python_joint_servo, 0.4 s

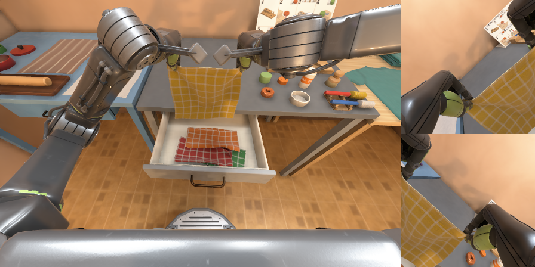R joints 135 39 -119 126 -127 65 -88, 502 -117 1070, 42 -2 -91, 90 12 41, 0, tips 8 43 123, 18 47 124, 7 45 63, -11 43 56, -22 41 51. L joints 68 21 -43 122 26 -105 45, 510 70 1073, 42 -2 -91, -89 19 -42, 0, tips 10 -41 124, 17 -48 125, 6 -45 63, -10 -43 56, -22 -42 51. Torso joints 350. Base. Head 0 54. Camera 95 -1 1308, 58 0 -81, 0 -100 0
right.servo_j([2.351, 0.683, -2.082, 2.199, -2.213, 1.130, -1.541])
right.gripper.move(0.000)
right.move_thumb(0.008, 0.043, 0.123)
right.move_index(0.018, 0.047, 0.124)
right.move_middle(0.007, 0.045, 0.063)
right.move_ring(-0.011, 0.043, 0.056)
right.move_little(-0.022, 0.041, 0.051)
left.servo_j([1.184, 0.372, -0.750, 2.127, 0.450, -1.829, 0.779])
left.gripper.move(0.000)
left.move_thumb(0.010, -0.041, 0.124)
left.move_index(0.017, -0.048, 0.125)
left.move_middle(0.006, -0.045, 0.063)
left.move_ring(-0.010, -0.043, 0.056)
left.move_little(-0.022, -0.042, 0.051)
torso.move(0.350)
base.move(0.000, 0.000, 0.000)
head.move(-0.001, 0.951)

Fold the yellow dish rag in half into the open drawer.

right.servo_j([2.311, 0.734, -2.117, 2.213, -2.212, 1.102, -1.569])
right.move_thumb(0.019, 0.072, 0.108)
right.move_index(0.023, 0.019, 0.107)
right.move_middle(0.007, 0.044, 0.063)
right.move_ring(-0.010, 0.043, 0.056)
right.move_little(-0.021, 0.041, 0.052)
left.servo_j([1.155, 0.340, -0.800, 2.101, 0.455, -1.836, 0.822])
left.move_thumb(0.019, -0.072, 0.109)
left.move_index(0.023, -0.019, 0.107)
left.move_little(-0.021, -0.041, 0.052)
torso.move(0.349)
head.move(0.001, 0.950)
